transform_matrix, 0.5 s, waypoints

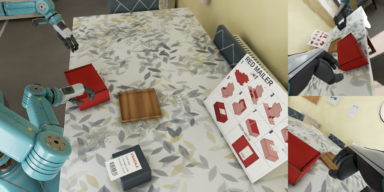R 412 -187 138, 39 11 -91, 91 -18 37, 25, tips 15 27 124, 21 66 125, 4 68 125. L 520 160 163, 10 -2 -99, -24 97 -4, 26, tips 15 -27 124, 21 -67 125, 4 -68 125. Base. Camera 197 -862 831, 43 55 -71, 78 -62 -1
right matrix: 0.128 0.911 0.393 0.412 0.977 -0.184 0.108 -0.187 0.171 0.370 -0.913 0.138; gripper: 0.025; thumb: 0.015 0.027 0.124; index: 0.021 0.066 0.125; middle: 0.004 0.068 0.125
left matrix: -0.966 -0.238 0.102 0.520 -0.241 0.970 -0.019 0.160 -0.094 -0.043 -0.995 0.163; gripper: 0.026; thumb: 0.015 -0.027 0.124; index: 0.021 -0.067 0.125; middle: 0.004 -0.068 0.125
base: 0.000 0.000 0.000

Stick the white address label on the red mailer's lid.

right matrix: 0.171 0.762 0.624 0.361 0.981 -0.188 -0.039 -0.321 0.088 0.619 -0.780 0.147; index: 0.021 0.067 0.125; middle: 0.004 0.067 0.125
left matrix: -0.971 -0.221 0.095 0.523 -0.223 0.975 -0.015 0.118 -0.089 -0.035 -0.995 0.159; gripper: 0.034; thumb: 0.015 -0.022 0.124; index: 0.021 -0.071 0.125; middle: 0.004 -0.071 0.125
